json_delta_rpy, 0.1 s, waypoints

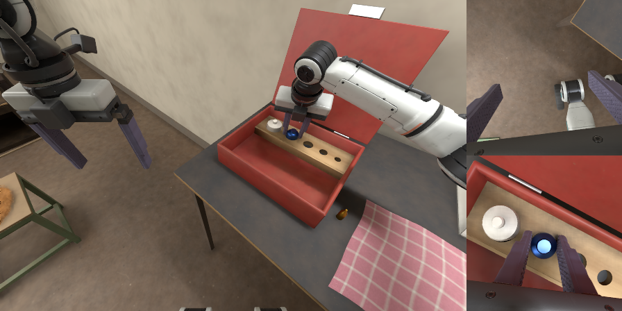R 604 -194 52, 31 -13 -94, -38 -93 0, 37. L 400 251 149, 0 0 -100, 0 -100 0, 128. Head 0 48. Camera 149 0 443, 67 0 -74, 0 -100 0

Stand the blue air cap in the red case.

{"right": {"position": {"x": 0.0, "y": -0.1, "z": 0.5}, "rotation": {"roll": 0.2, "pitch": -0.2, "yaw": 0.5}, "grip": 0.35}, "left": {"position": {"x": 0.1, "y": -0.1, "z": 0.0}}, "head": {"pan": -0.6, "tilt": 0.0}}
